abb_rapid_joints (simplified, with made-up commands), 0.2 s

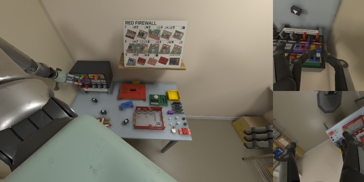R joints 152 53 -126 131 -81 37 70, 384 -270 1329, 0 0 -100, 0 100 0, 126, tips 0 -75 145, 23 74 147, 0 74 147, -23 74 147. L joints -5 123 -74 96 14 7 43, 290 786 1114, 43 27 -86, -52 85 0, 11, tips 0 15 145, 23 -91 138, 0 -14 147, -23 -90 138. Torso joints 934. Base. Camera 117 45 1657, 53 36 -76, 56 -83 0
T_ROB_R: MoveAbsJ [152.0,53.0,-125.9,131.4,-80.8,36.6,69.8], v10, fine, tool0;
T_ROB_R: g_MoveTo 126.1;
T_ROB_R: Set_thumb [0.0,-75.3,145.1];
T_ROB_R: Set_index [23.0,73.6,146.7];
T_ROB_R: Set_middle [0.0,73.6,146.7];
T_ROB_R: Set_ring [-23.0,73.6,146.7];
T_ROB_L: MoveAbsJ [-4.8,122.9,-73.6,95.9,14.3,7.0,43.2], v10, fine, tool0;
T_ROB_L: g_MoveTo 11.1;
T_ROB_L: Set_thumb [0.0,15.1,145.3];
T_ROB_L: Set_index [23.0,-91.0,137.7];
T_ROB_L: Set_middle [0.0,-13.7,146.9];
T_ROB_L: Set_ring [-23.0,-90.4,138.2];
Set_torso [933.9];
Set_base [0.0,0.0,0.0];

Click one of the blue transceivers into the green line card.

T_ROB_R: MoveAbsJ [152.0,52.9,-125.9,131.4,-80.8,36.6,69.9], v10, fine, tool0;
T_ROB_L: MoveAbsJ [-4.1,122.3,-74.2,94.6,15.4,8.7,43.2], v30, fine, tool0;
T_ROB_L: g_MoveTo 0.0;
T_ROB_L: Set_thumb [0.0,10.8,144.0];
T_ROB_L: Set_index [23.0,-91.8,137.9];
T_ROB_L: Set_middle [0.0,-7.5,144.9];
T_ROB_L: Set_ring [-23.0,-90.3,138.3];
Set_base [-0.1,0.0,0.0];
